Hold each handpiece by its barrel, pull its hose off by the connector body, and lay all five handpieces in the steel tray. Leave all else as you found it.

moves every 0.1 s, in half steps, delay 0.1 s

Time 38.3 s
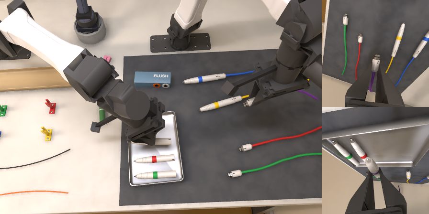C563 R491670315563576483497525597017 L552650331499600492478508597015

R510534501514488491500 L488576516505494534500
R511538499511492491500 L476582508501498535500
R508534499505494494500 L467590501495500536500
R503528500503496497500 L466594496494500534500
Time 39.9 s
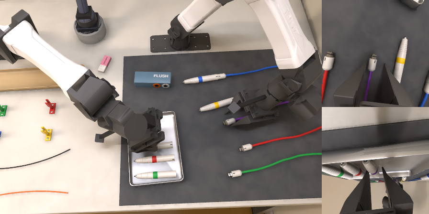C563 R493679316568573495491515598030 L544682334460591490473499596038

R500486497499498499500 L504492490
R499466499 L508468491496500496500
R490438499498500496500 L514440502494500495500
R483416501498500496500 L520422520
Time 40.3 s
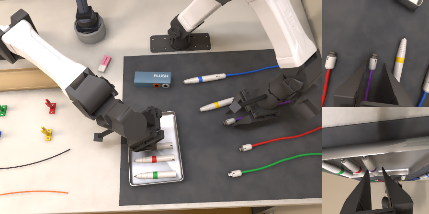C563 R492676316568573495490515598030 L544680334460591490473499596038

R476400518 L528438546497500495500
R474392536499500499500 L535468566
R477398544 L531494568500500497500
R482416551 L522502560
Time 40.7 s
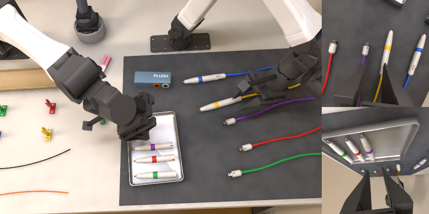C563 R488661320568573495491515598030 L549671343462592488473501596038

R487446545 L511504545501502501500
R488470532 L506502529
R493484517 L501500517
hold
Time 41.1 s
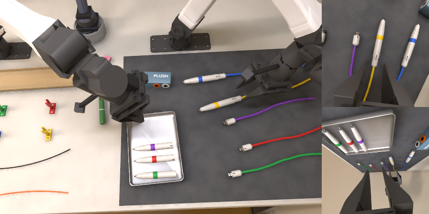C563 R486653328568573495490515598030 L552672350461591489473500596038

hold
L500496506
L500498506
L500506503
L499518501501502499500
L499532501503502497500
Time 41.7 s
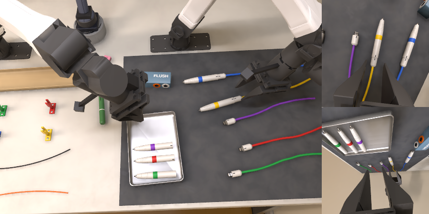C563 R486653328568573495490515598030 L552673350460591489473500596038

L496546504
L493550502
L492546501504502501500
L494534500
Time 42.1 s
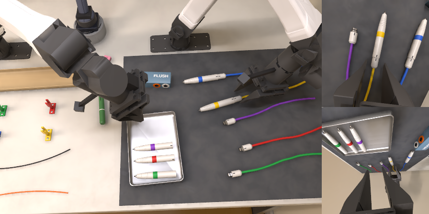C563 R486653328568573495490515598030 L552679351462592489474500597038

L495522503
L495514503503500500500
hold
hold
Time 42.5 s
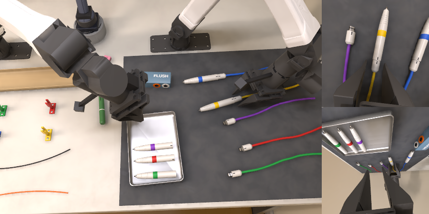C563 R486653328568573495490515598030 L551683350462592490475500597038

R499486501499502499513 L497508503503500500462
hold
hold
L496508502
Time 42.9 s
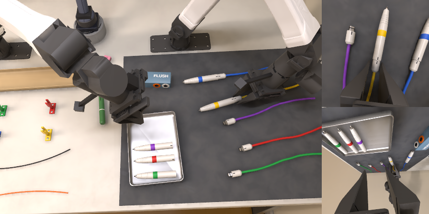C563 R486653328568573495491515598043 L551683350463592490475500597015

L496504502
R503478505496500496500 L494488498500500500500
R510468509492500491500 L491464495499500499500
R519458512491500486500 L484426488497500497500
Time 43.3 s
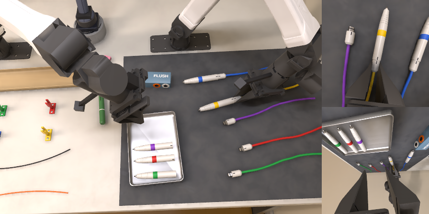C563 R486652328569573495491516598043 L551682350462592491475500597015

R526454513488502484500 L478396480495502493500
R532450512485502481500 L469388475492504488500
R535450512486502480500 L456396474489508485500
R536448511486502480500 L447406466489512482500
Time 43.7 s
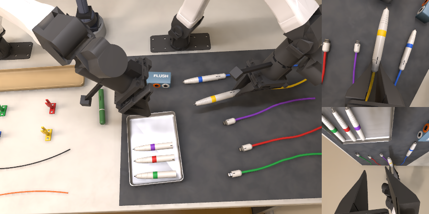C563 R491646330575565489493524597043 L546665347467594489478504597015

R533448511486502480500 L442412457490514478500
R530448511486502480500 L440416450487516475500
R528448511486502480500 L439420451486514477500
R525450511486502482500 L444428458487512478500
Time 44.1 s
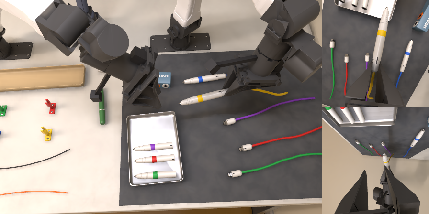C563 R498639332582554483497533594043 L535650338479597485489513599015

R520456510489502485500 L453436466489512482500
R515466508492502488500 L465450477491508486500
R507474507 L475462486492506491500
R503478505497500495500 L487474494
